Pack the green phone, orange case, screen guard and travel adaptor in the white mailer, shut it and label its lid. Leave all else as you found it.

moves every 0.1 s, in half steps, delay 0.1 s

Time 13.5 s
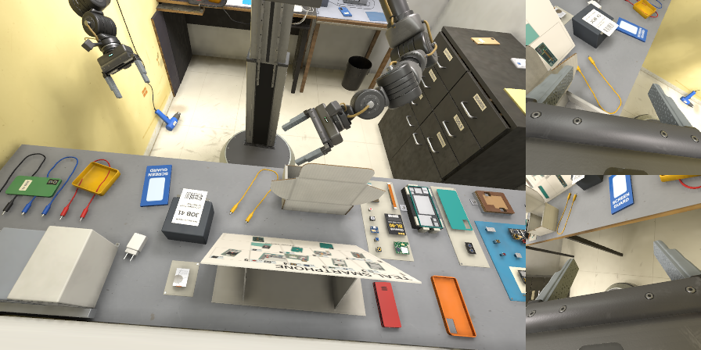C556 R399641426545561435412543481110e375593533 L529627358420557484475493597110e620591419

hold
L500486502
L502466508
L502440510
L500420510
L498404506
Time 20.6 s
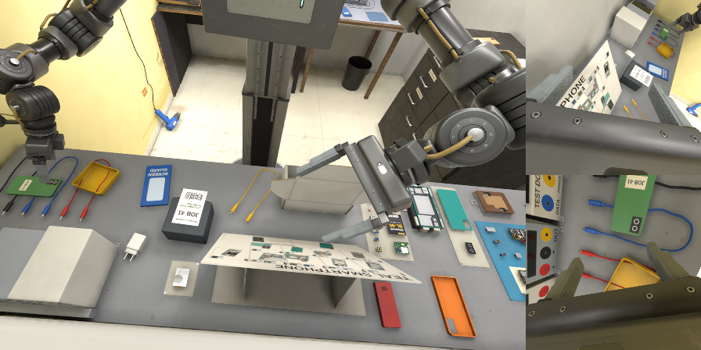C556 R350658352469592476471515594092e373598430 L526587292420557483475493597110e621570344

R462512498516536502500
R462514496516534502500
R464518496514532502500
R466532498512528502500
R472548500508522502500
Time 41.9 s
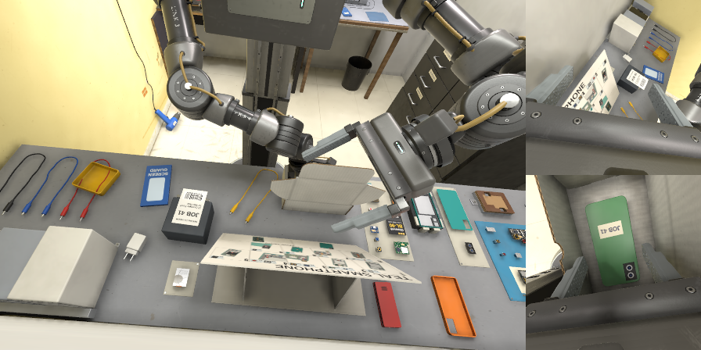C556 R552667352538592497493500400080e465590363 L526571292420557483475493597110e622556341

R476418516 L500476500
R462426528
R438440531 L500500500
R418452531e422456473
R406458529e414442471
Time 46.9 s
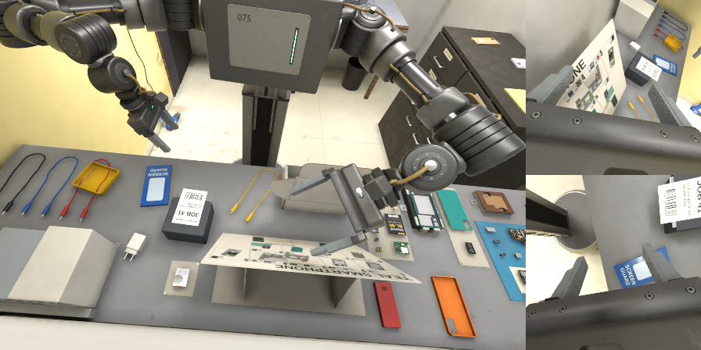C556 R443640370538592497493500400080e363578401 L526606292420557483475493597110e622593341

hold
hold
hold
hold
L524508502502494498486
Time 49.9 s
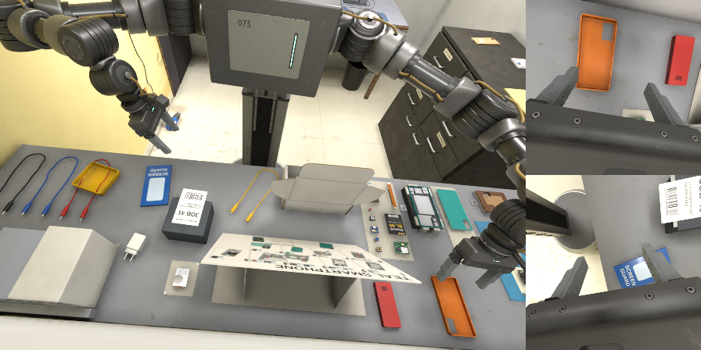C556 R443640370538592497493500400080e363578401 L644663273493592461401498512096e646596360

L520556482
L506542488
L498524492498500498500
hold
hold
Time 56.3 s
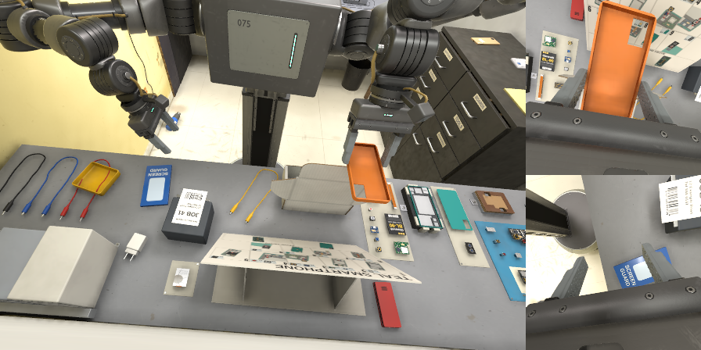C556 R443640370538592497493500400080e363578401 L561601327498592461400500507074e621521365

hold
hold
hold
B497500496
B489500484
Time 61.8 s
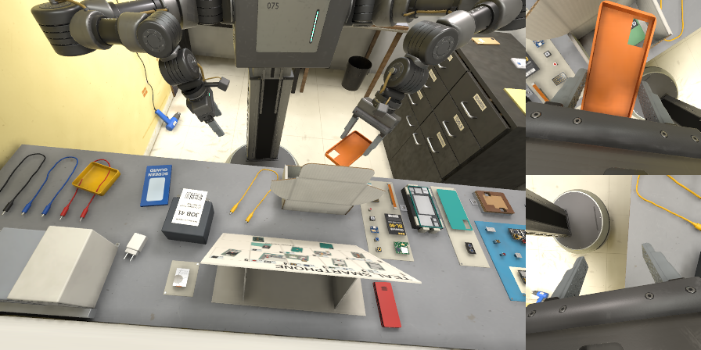C556 R477640389538592507518500402080e392578400 L578635365470593477440500580074e651551405

L474538482500538502500
L476540482500538502500
L476540480498538500500
L476538480498538500500
L476538482500538500500
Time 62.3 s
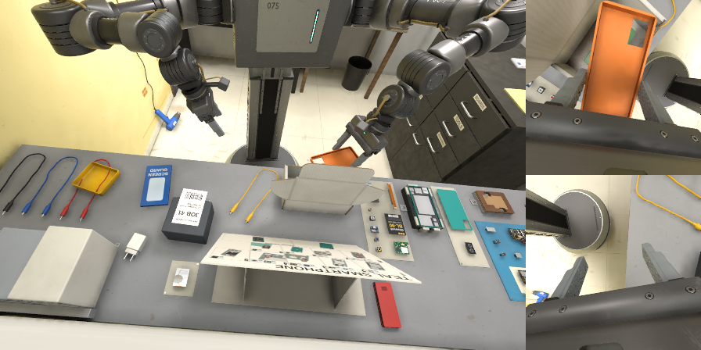C556 R477640389538592507518500402080e392578400 L571646359463592489471500596074e646559398

L476538480500538500500
L476536480500538500500e460514472
L480532480500536500500
L484524484500526500500
L490518490500518500500
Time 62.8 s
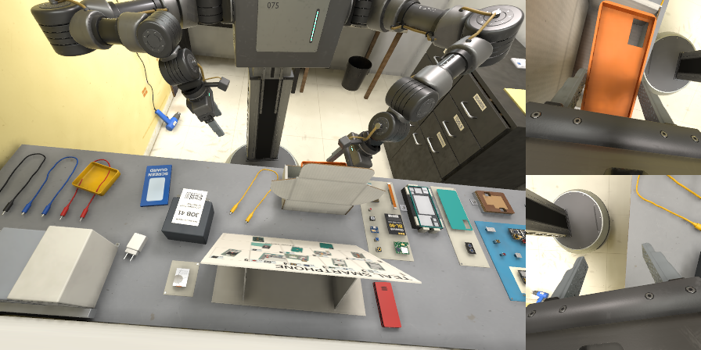C556 R477641389538592507518500402080e392578400 L565655354462592502503500600074e635563391

L496510496
hold
L500498500498500500500
hold
hold
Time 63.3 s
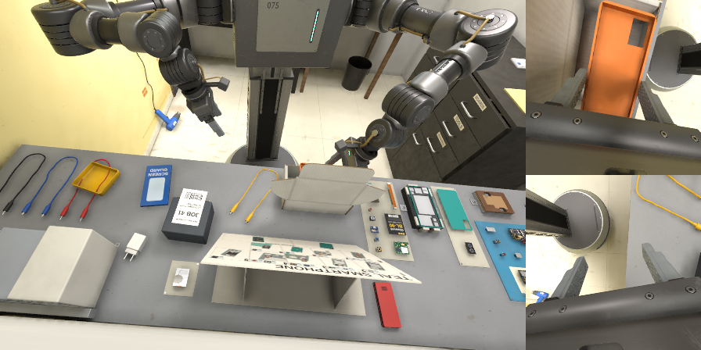C556 R477640389538592507518500402080e392578400 L565656354462592502507500600074e634564390

L502516492
L506534484
L506550486
L504558492
L502562496
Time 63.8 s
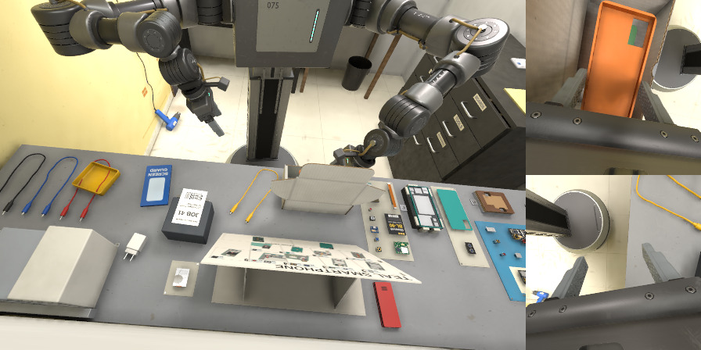C556 R477640389538592507518500402080e392578400 L566665351462592503507500600074e632571388

L500560500
L500550500
L500538502
L500528500500500500500
L500522500
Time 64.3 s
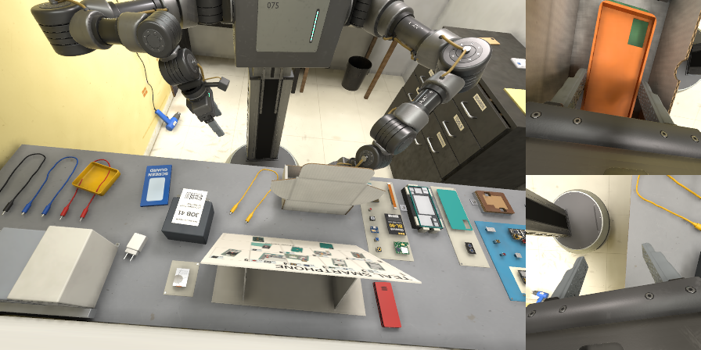C556 R477640389538592507518500402080e392578400 L566678351462592503507500600074e630579386

L500512500
L500504500500500500510
hold
hold
hold
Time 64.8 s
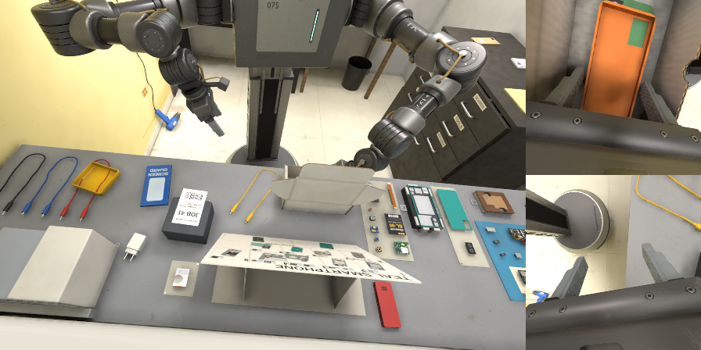C556 R477640389538592507518500402080e392578400 L566679351462592503507500600084e630581386

hold
hold
R492504496500508500528 L500480502
R480508492500518500500 L500460502
R468512486500526500500 L500438500
R462516484500532500500 L500426502
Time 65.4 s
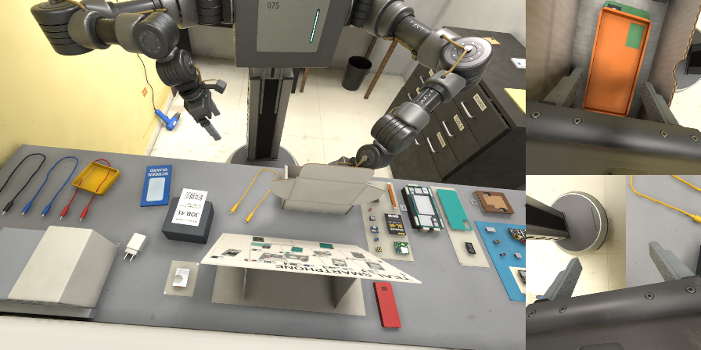C556 R473642387538592503507500400108e389579404 L566672351462592503507500600084e631576387

R458518482500536502500 L500418502e512440512
R458518480500538502500 L504418506e510440514
R458516480500538502500 L524428518500494500500e534448526
R458518480500538500500 L544442532502486500500e558460539
R460518482500536500500 L570462535502480500500e572476547
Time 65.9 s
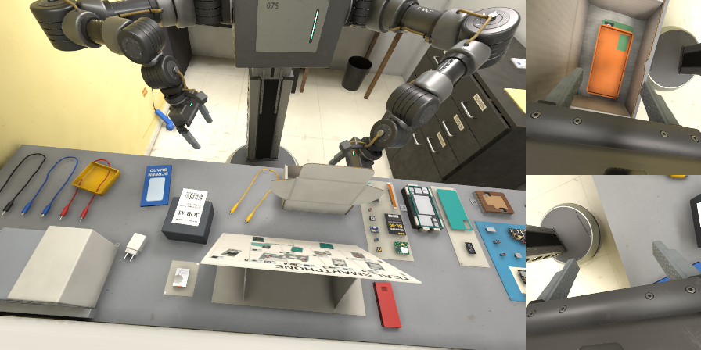C556 R462647382536593490473501404108e382582414 L570653355462593501502500600084e639562393

R460516482500536502500 L590476529500474498500e579484555
R458516480500536502500 L598484523500472498500e577492559
R456518480500538502500 L600486517502472498500e571492561
R456518480500538500500 L600484511502472498500e565492563
R456518480500536500500 L600482509502472498500e563496565
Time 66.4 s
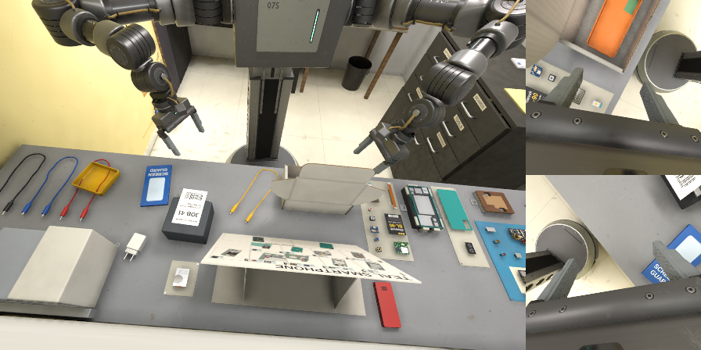C556 R451652377531593479442501418108e378583422 L595647360464593492477500597084e659559409

R456518482500536502500 L602482511500472498500e555496565
R456518482500536502500 L600482513500474498500
R456518482500538502500 L596482513502474498500
R456518482500538500500 L586482511502474498500
R454518482500536500500 L568486509500480498500e532516544
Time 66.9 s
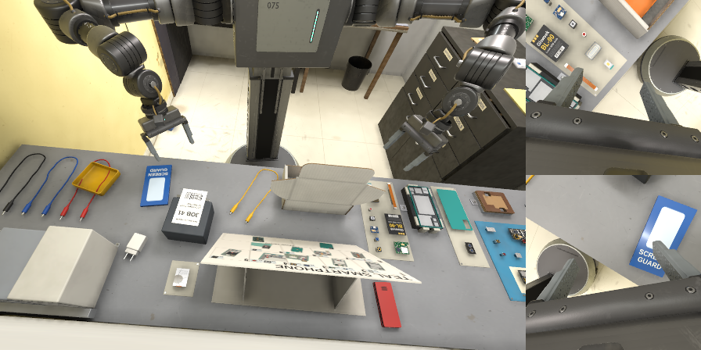C556 R439657372521593471418501443108e376585427 L621642363468593484454499589084e672559426

R454518482500536502500 L546490506500486498500e522516530
R454518482500538502500 L524496504
R456518482500538500500
R454518482502536500500
R456522484502534502500 L498500500
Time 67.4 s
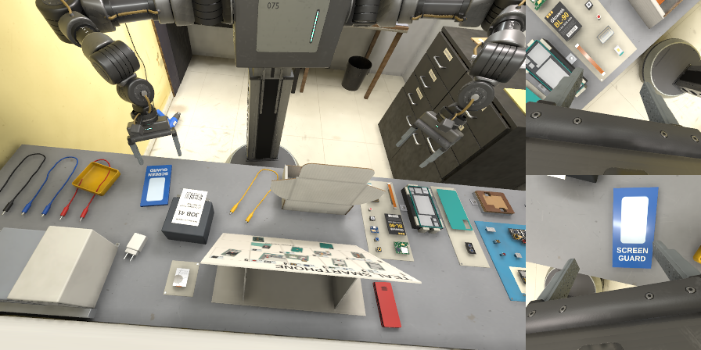C556 R427661366510594466404501473108e375586429 L627641364470594482449500586084e675561430

R466538484500528502500
R476554484500522502500
R488554486
R498544490
R500526496498500500500
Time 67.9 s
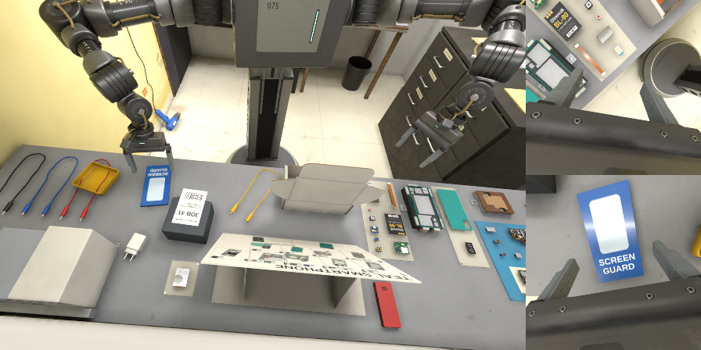C556 R422673363504594466401500489108e376590426 L627641364470594482449500586084e675561430

hold
hold
hold
hold
hold
R502500498
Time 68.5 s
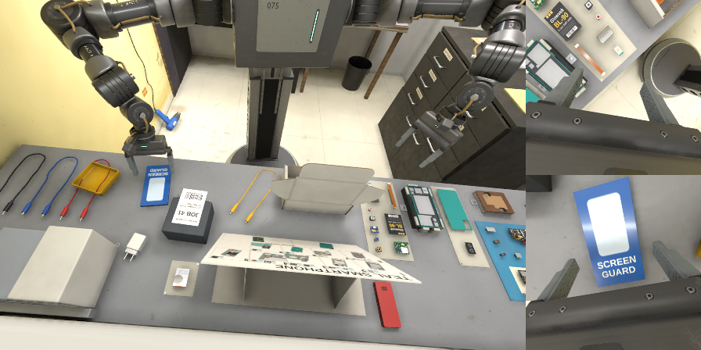C556 R422674362504594465401500489108e376590426 L627641364470594482449500586084e675561430

hold
hold
hold
R500518498
R500536494
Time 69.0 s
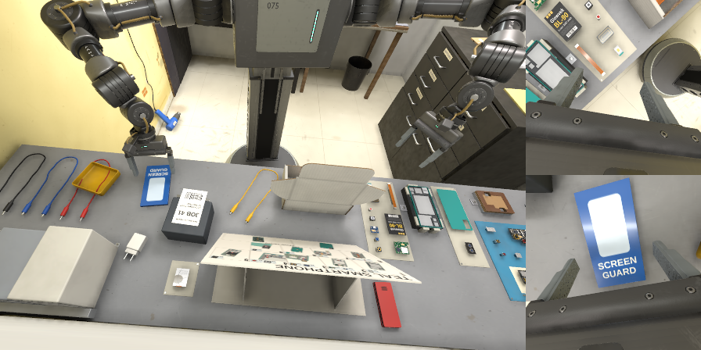C556 R422676362504594465401500489108e377591426 L627641364470594482449500586084e675561430

R500540494
R500530494e504504490
R500516498
hold
hold
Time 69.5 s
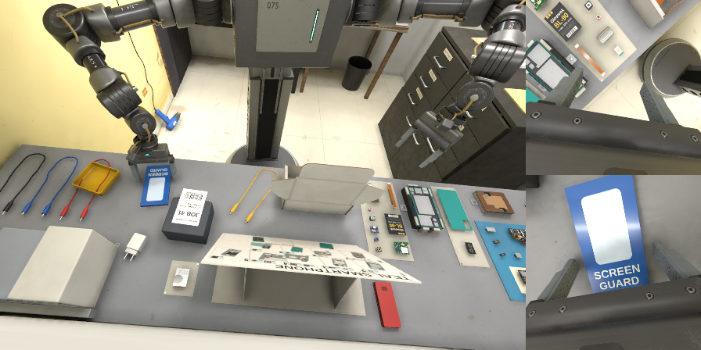C556 R422682361504594465401500489108e378592424 L627641364470594482449500586084e675561430

R500500500500500500497
R500500500500500500496
R500500500
R500500500500500500497
hold
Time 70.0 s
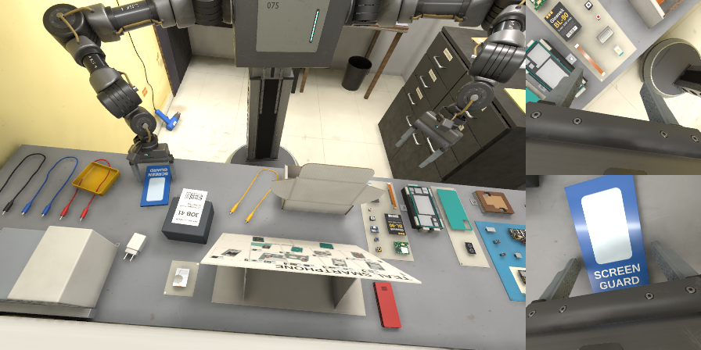C556 R422682361504594465401500489101e378592424 L627641364470594482449500586084e675561430

R500500500500500500497
hold
R500500500500500500497
hold
R500500500500500500497
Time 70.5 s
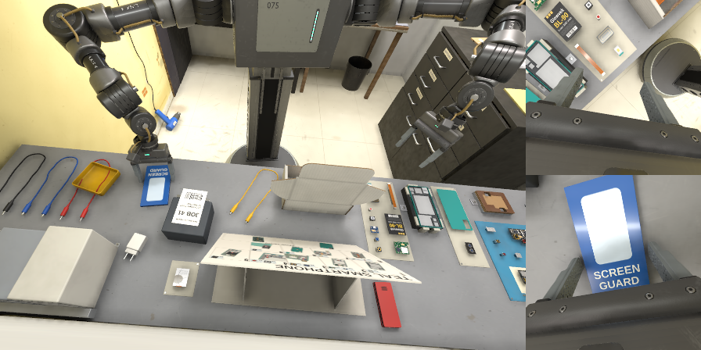C556 R422682361504594465401500489095e378592424 L627641364470594482449500586084e675561430

hold
R500500500500500500497
hold
R500500502500500500497
hold
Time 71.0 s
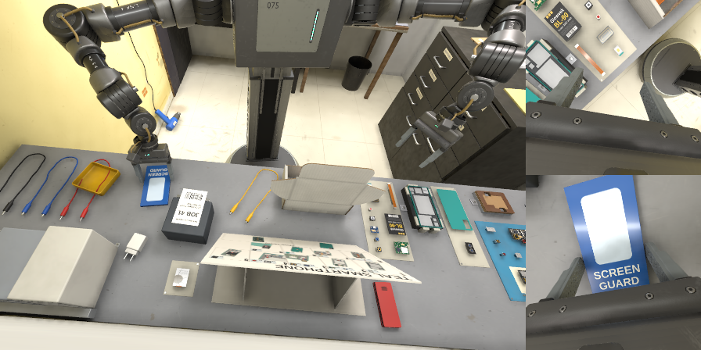C556 R422682361504594465401500489086e378592424 L627641364470594482449500586084e675561430

R500498500500500500497
hold
hold
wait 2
R500482502
R502460502
